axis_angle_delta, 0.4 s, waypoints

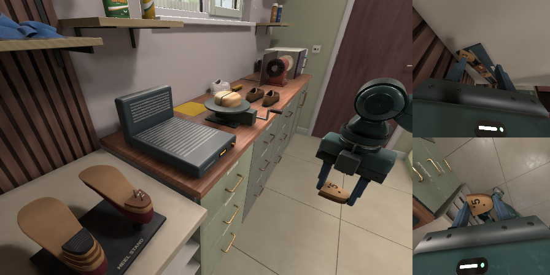R 416 -285 1011, -1 0 -100, -74 -67 1, 50. L 326 730 914, -27 40 -88, -85 -53 1, 65. Base. Head 0 30. Camera 120 0 1319, 87 0 -50, 0 -100 0

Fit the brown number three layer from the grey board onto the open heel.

right position: 0.0 0.0 0.0; gripper: 4.4
left position: 0.2 7.2 -3.8; rotation: 0.45 0.17 -0.88 12.4
base: 0.0 0.0 0.0
